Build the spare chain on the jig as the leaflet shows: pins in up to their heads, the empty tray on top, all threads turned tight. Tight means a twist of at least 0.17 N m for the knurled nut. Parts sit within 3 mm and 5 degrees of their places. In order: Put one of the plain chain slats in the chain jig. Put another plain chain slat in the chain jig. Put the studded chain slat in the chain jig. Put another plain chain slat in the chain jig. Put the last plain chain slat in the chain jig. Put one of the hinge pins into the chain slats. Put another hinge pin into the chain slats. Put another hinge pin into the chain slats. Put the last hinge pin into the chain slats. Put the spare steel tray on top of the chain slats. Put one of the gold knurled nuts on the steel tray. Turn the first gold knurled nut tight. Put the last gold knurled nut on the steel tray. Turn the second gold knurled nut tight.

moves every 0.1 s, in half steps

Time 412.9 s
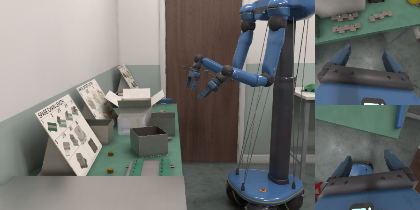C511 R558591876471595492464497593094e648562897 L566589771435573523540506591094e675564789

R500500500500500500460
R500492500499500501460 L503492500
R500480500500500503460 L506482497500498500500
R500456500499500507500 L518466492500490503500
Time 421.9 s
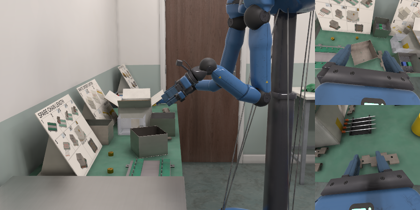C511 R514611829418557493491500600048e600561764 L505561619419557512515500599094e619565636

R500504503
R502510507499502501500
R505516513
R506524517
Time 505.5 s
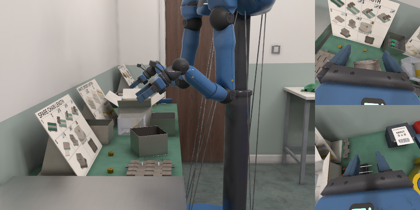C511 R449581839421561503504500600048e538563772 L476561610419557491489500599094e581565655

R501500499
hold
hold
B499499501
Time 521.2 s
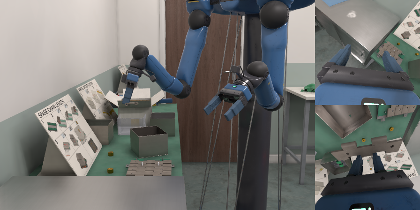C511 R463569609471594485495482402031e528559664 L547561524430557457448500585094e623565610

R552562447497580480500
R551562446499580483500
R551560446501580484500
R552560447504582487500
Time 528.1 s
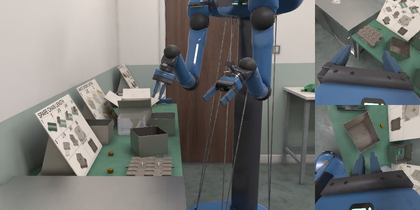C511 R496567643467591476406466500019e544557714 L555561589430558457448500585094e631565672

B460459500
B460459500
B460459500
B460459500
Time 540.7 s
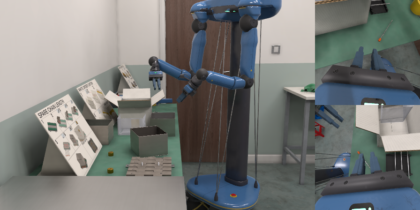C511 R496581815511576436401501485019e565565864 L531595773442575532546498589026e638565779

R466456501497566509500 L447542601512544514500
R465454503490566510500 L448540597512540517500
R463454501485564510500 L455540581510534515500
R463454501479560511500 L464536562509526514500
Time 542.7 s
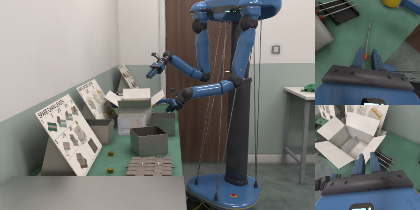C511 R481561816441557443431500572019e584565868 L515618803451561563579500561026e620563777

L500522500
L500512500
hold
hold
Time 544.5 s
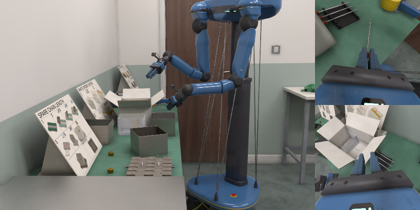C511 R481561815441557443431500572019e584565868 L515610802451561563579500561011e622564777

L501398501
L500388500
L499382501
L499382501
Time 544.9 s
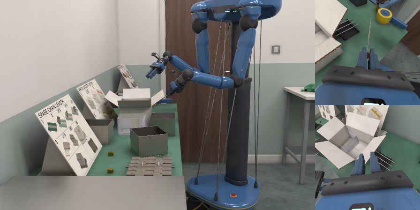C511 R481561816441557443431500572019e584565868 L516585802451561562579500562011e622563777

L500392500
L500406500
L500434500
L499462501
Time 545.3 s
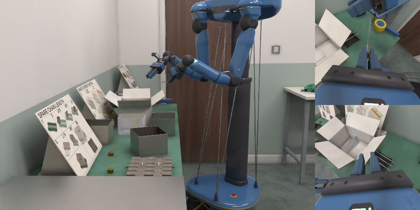C511 R481561816441557443431500572019e584565868 L516565802451561562579500561011e616562776

L499482501
hold
hold
hold
B501501500
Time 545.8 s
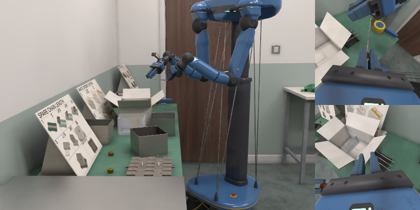C511 R481561816441557443431500572019e584565868 L515563802451561563579500561011e615562776

B504503499
B507507497
B511511496
R500500494500500500500 B515514495
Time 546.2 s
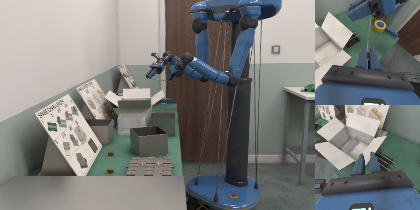C511 R480561813440557444431500573019e583565864 L515563800452561563579500561011e614562772

B519517494
B523521493
L500500497 B526524492
B528526491
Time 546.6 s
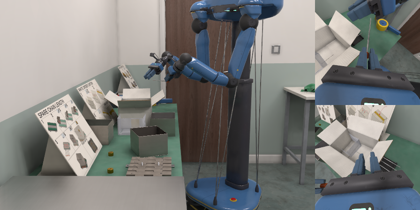C511 R477561802439557445433500574019e582565852 L512563788453561564581500559011e610562759

B531528490
B533530489
B535532489
B537534488
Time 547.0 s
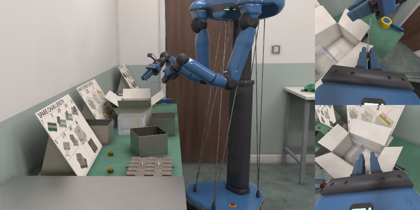C511 R473561788437557447435500576019e579565834 L507563773455561566583500556011e605562740

B539535487
B540536487
R500500500 B540537488
B540537488
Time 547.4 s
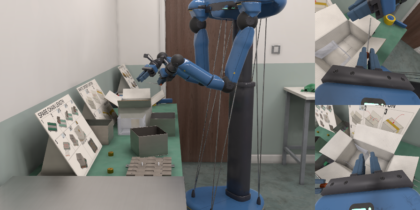C511 R467561770435557450438500579019e574565812 L500563753458561567585500553011e596562717

B540536487
B539535487
B538535488
B537534488
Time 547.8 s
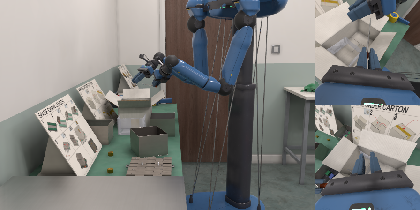C511 R460561753433557452442500581019e569565790 L493563735461561569587500550011e588562695

B535532488
B533530489
B530528491
B527525492
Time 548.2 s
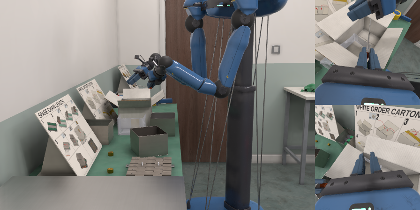C511 R454561738432557455444500583019e564565772 L486563719463561570588500547011e579562676

B525522492
B522519493
B518517494
B514513495
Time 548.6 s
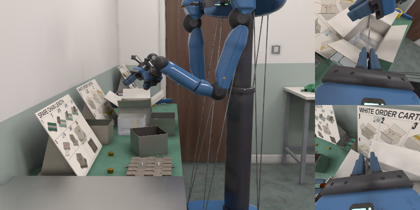C511 R450561729431557456446500584019e561565760 L481563710464561571589500545011e573562664

B510510496
B506506498
hold
hold
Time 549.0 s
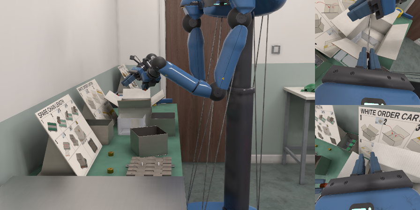C511 R448561725431557457447500585019e559565757 L479563706465561572590500544011e572562660

hold
hold
hold
hold
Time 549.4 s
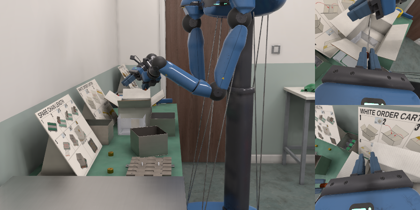C511 R448561726431557456447500585019e559565757 L479563706465561571590500544011e572562660

L507500487500498500500
L516502474499494499500
L528504452496490496500
L540506431494486495500
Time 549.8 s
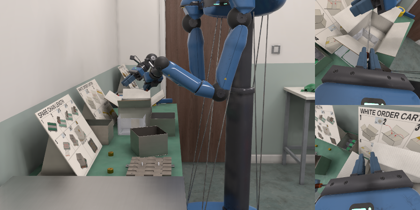C511 R448561726431557456447500585019e559565757 L483563700463562569588499548011e576563659

L549506412494480495500
L556508399494478495500
L557510395494478495500
L557510395496476496500
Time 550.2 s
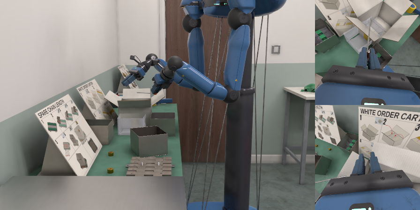C511 R448561726431557456447500585019e559565757 L494565678455566559579498562011e589565658

L557508395494476497500
L559508396494476497500
L559508396496476496500
L557508395497476497500
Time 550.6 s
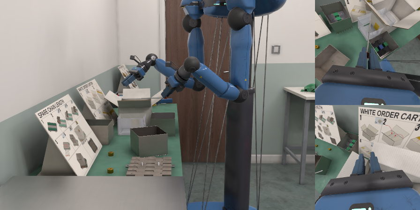C511 R448561726431557456447500585019e559565757 L507567655446569548566499575011e600565661

L556510393497476500500
L557510395497476500500
L557508395497476500500
L557508395497476500500
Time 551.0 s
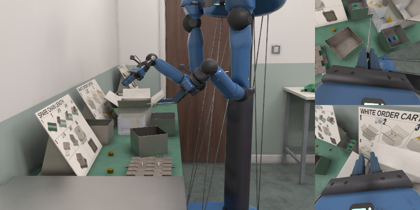C511 R448561726431557456447500585019e559565757 L520568631438569537551500586011e601565665

L559508393499474501500
L557506392500474503500
L557506392500476503500
L559508393500476503500
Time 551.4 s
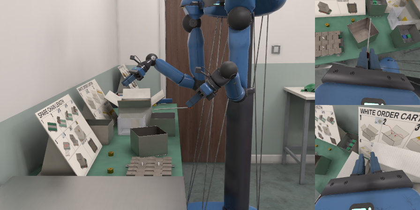C511 R448561726431557456447500585019e559565757 L533570608430567524534501594011e597565661

L559506393500476506500
L557506392502476507500
L556506393502478507500
L556508396502478507500
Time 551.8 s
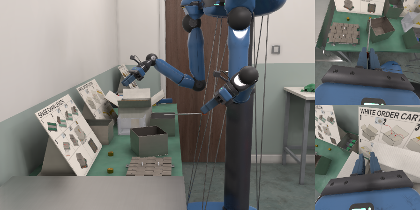C511 R448561726431557456447500585019e559565757 L545571584423563512517501599011e596565650

L551518408502480507500
L543532425502484507500
L528554450502488504500
L515574473
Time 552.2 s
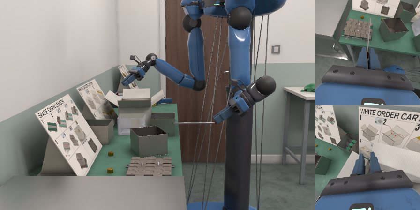C511 R448561726431557456447500585019e559565757 L555579568419559504505499600011e597564643

L505586489
L500592497497498500500
L500596500
L501594501
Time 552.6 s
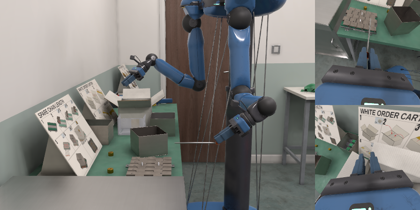C511 R448561726431557456447500585019e559565757 L555599566419559503504500600011e597564644

L501584501
L501572501
L500550500
L500528500
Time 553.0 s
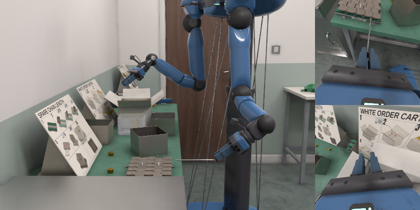C511 R448561726431557456447500585019e559565757 L555615567419559503503500600011e598564643

L500512500
hold
L500500500
hold
hold
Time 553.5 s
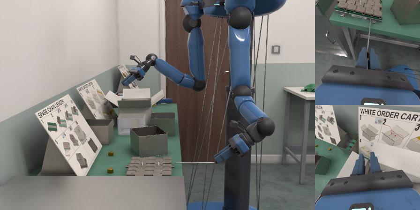C511 R448561726431557456447500585019e559565757 L555617567419559503503500600011e598564643

L499498501
L496498502
L490498502
L486496503
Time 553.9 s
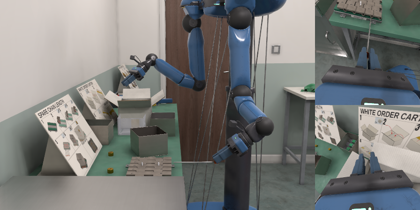C511 R448561726431557456447500585019e559565757 L554617567419559503503500600011e597564643

L483496503
L482498502
L483498501
L486498500
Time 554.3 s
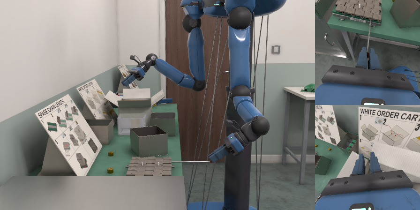C511 R448561726431557456447500585019e559565757 L550616567419559503503500600011e597564644

L489500500
L494500500
L497498500
hold
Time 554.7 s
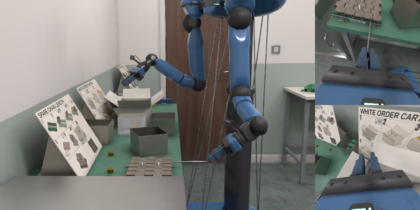C511 R448561726431557456447500585019e559565757 L548616567419559503503500600011e596564644

hold
hold
L494500500
L487500502
L475500501
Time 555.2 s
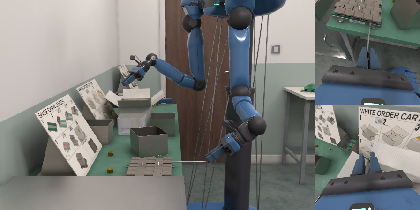C511 R448561726431557456447500585019e559565757 L547616567419559503503500600011e596564644

L460500501
L446500502
L436500501
L429498502
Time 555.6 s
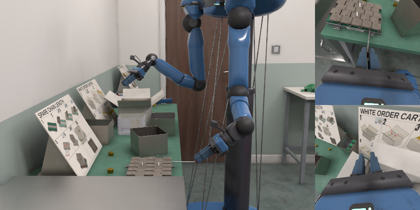C511 R448561726431557457447500585019e559565757 L533617568419559503503500600011e594564643

L429498502
L431498501
L432498502
L442500503
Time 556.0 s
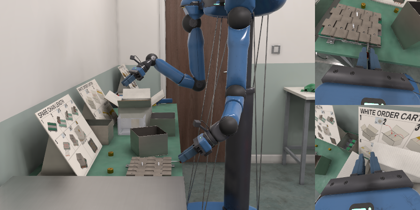C511 R448561726431557457447500585019e559565757 L518617568419559503503500600011e591563641

L453500500
L467498500
L479498502
L489500500
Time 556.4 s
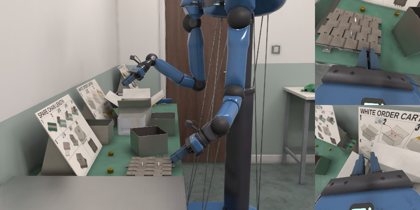C511 R448561726431557456447500585019e559565757 L511617569419559503503500600011e588563639

L494500500501500501500
L497498500
hold
hold
L497498500500500500514
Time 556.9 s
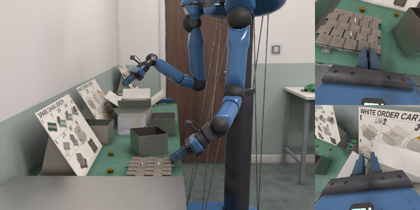C511 R448561726431557456447500585019e559565757 L511617569419559503503499600011e588563639

hold
hold
hold
hold
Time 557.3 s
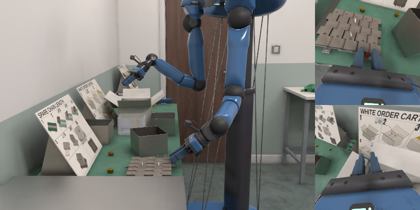C511 R448561726431557457447500585019e559565757 L511616569419559503503499600025e588562638

hold
hold
L503500500
L506500500
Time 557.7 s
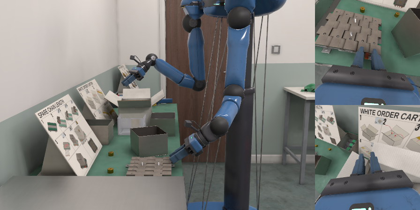C511 R448561726431557456447500585019e559565757 L511617569419559503503499600025e588562638

L510496501
L511488500
L513474501
L511456502500498500500
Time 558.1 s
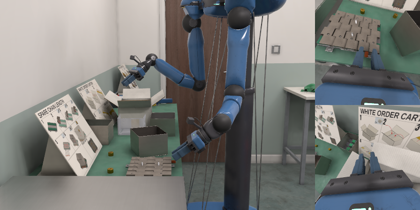C511 R448561726431557456447500585019e559565757 L513613569419559503503499600025e589563640

L509436511500496500500
L502422521499492499500
L498416537499486499500
L495412550500482500500
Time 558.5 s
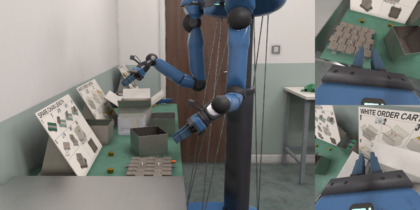C511 R448561726431557457447500585019e559565757 L514595575420560495494500600025e592565649

L492410558501480501500
L491410560501478501500
L492410561500478503500
L493412560500478503500
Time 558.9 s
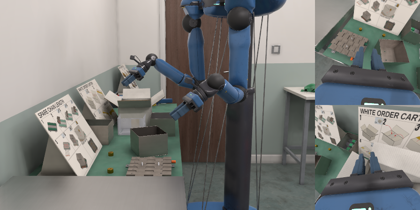C511 R448561726431557457447500585019e559565757 L513575588421559482477500597025e598565662

L493422554500480503500
L493432546500484503500
L495452531500488503500
L498472520500494503500
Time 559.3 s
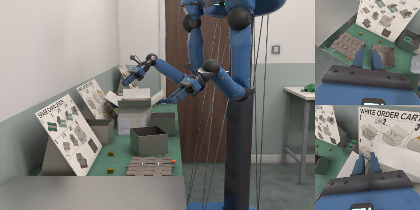C511 R448561726431557456447500585019e559565757 L512562596423558473466500594025e603565666

L497486509
hold
L500500500500500500500
hold
hold
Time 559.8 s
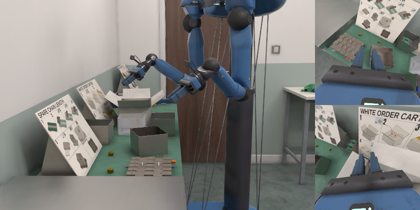C511 R448561726431557456447500585019e559565757 L511561598423557472466499594025e603565667

hold
B498498500
B495495502
B491491503
B487488504
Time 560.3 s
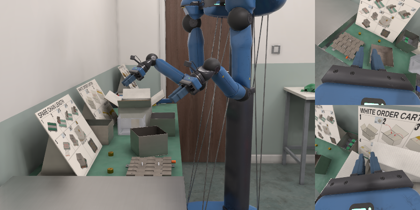C511 R449561727431557456446500584019e560565759 L513561599423558472465499594025e604565670

B483485505
B480482506
B478479507
B475476509
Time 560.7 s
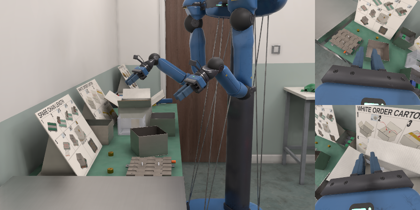C511 R453561736432557455445500583019e564565770 L520561609424557471464499593025e609565681

B472473510
B469471510
B467469510
B466467511
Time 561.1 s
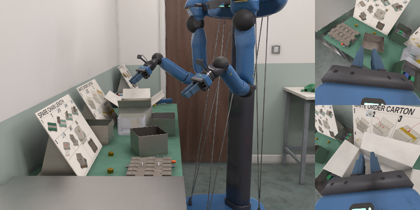C511 R459561750433557453442500582019e568565786 L529561625425558468461499592025e617565699

L501498501 B464466512
B463465512
B462464512
B462464513
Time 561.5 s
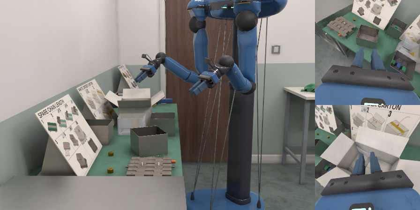C511 R466561766435557450439500579019e574565807 L540561644426557465457499590025e625565721

B461464513
B462463513
B463464512
B463465512
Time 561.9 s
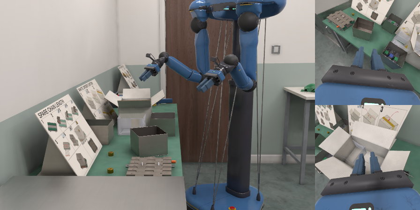C511 R471561781437557448436500577019e578565829 L550561662427557463454499589025e633565745

B464467512
B467468511
B469470510
B470472510
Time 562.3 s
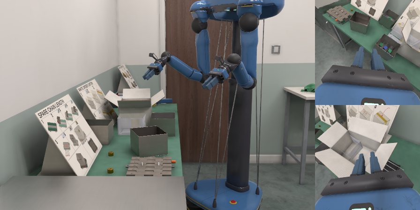C511 R477561799439557445433500575019e581565848 L561560683429557460451500587025e639565766

B473475509
B476478507
B479480507
B482483506
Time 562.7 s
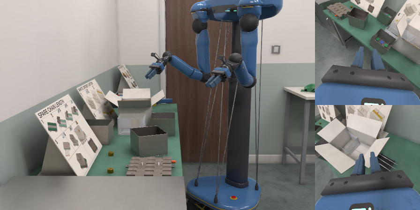C511 R480561811440557444432500573019e583565862 L567560697430557458448500586025e643565782

B486486505
B489490503
B493493502
B496497501
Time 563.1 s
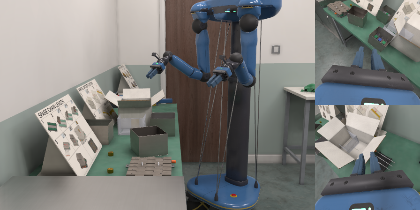C511 R481561816441557443431500572019e584565868 L569560703430557457448500585025e645565789

hold
hold
hold
hold
